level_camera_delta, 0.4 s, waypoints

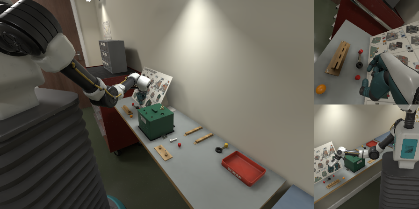R -139 470 964, -3 100 2, -30 -3 95, 11, tips 17 28 106, 17 65 107, 6 43 74, -10 40 66, -21 39 59. Base. Camera 1333, -1 44 90, 100 3 0

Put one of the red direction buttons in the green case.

R488525524501504499502t500499500i499502500m499500500r500500500l500499501 B500500500
